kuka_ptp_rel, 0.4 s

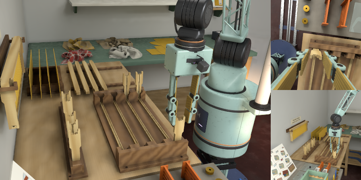R joints -44 17 130 0 33 128, 413 366 163, 1 0 -100, 99 10 1, 44. Torso joints 57. Base. Camera 743 1097 621, -21 -88 -42, -98 21 4

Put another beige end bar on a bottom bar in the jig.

PTP_REL {A1 0.78, A2 -2.86, A3 -3.65, A4 0.10, A5 6.55, A6 -0.89}
